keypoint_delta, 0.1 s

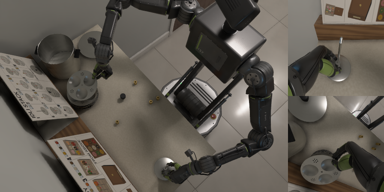R -220 1219 593, -58 71 -41, 56 71 43, 0, tips 16 38 123, 24 49 124, 7 49 125, -10 40 58, -21 40 53. L 142 1325 148, -49 79 37, 60 0 80, 16, tips 15 -25 125, 15 -68 126, 6 -43 74, -10 -40 66, -21 -39 60. Base. Camera 1349, 2 93 37, 100 -2 0

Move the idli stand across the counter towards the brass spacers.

R500500500497497498502503502t501526488i496489495m497487492r500501499l500500499 L500500500496500495504500505t500495500i500507500m500500500r500500500l500500500 B500500500
